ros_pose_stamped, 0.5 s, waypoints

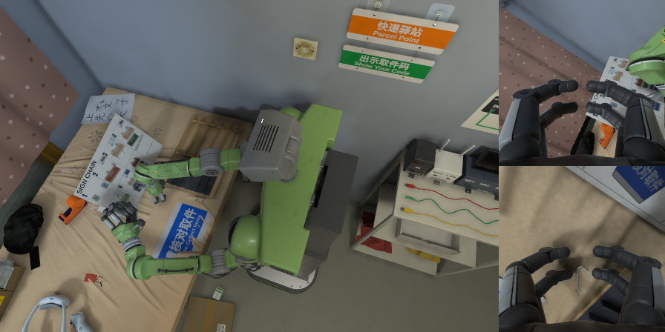R 652 41 -1, 5 3 -100, 57 -82 0, 29, tips 18 -23 131, 18 23 131, -18 23 130, -18 -22 130. L 608 213 380, 74 -67 10, -27 -43 -86, 10, tips 18 13 130, 18 -13 130, -18 -13 130, -18 14 131. Base. Camera -41 355 1416, 20 -38 -90, -94 -33 -7
right_pose: {position: {x: 0.6523, y: 0.0411, z: -0.0011}, orientation: {x: -0.954, y: -0.299, z: -0.029, w: 0.009}}
right_gripper: {position: 0.0294}
right_thumb: {thumb_x: 0.0184, thumb_y: -0.0227, thumb_z: 0.1305}
right_index: {index_x: 0.0184, index_y: 0.0227, index_z: 0.1308}
right_middle: {middle_x: -0.0184, middle_y: 0.0226, middle_z: 0.1303}
right_ring: {ring_x: -0.0184, ring_y: -0.0220, ring_z: 0.1302}
left_pose: {position: {x: 0.6076, y: 0.2127, z: 0.3796}, orientation: {x: -0.421, y: 0.520, z: -0.734, w: 0.113}}
left_gripper: {position: 0.0099}
left_thumb: {thumb_x: 0.0184, thumb_y: 0.0130, thumb_z: 0.1302}
left_index: {index_x: 0.0184, index_y: -0.0129, index_z: 0.1304}
left_middle: {middle_x: -0.0184, middle_y: -0.0130, middle_z: 0.1303}
left_ring: {ring_x: -0.0184, ring_y: 0.0138, ring_z: 0.1307}
base: {forward: 0.0000, left: 0.0000, turn_left: 0.000}

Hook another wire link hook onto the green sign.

right_pose: {position: {x: 0.6526, y: 0.0406, z: -0.0026}, orientation: {x: -0.954, y: -0.299, z: -0.030, w: 0.009}}
right_gripper: {position: 0.0173}
right_thumb: {thumb_x: 0.0184, thumb_y: -0.0157, thumb_z: 0.1305}
right_index: {index_x: 0.0184, index_y: 0.0177, index_z: 0.1308}
right_middle: {middle_x: -0.0184, middle_y: 0.0185, middle_z: 0.1312}
right_ring: {ring_x: -0.0184, ring_y: -0.0179, ring_z: 0.1311}
left_index: {index_x: 0.0184, index_y: -0.0135, index_z: 0.1304}
left_middle: {middle_x: -0.0184, middle_y: -0.0134, middle_z: 0.1303}
left_ring: {ring_x: -0.0184, ring_y: 0.0136, ring_z: 0.1307}
base: {forward: 0.0001, left: 0.0000, turn_left: 0.000}
